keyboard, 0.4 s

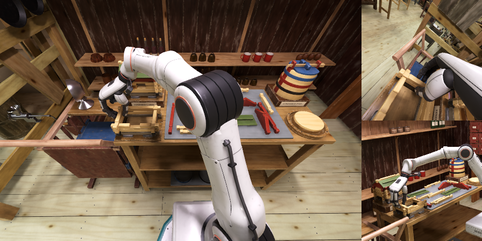R -301 525 521, 0 100 -1, -100 0 -3, 26, tips 21 43 176, 33 90 178, 9 90 178, -14 57 86, -31 57 79. Base. Camera 634, 0 74 67, 100 0 0

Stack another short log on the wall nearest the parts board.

> d24 r32 e2 x11 thumb 1 8 -2 index 0 -5 -1 middle 0 -3 -1 ring 0 1 1 little 1 0 0
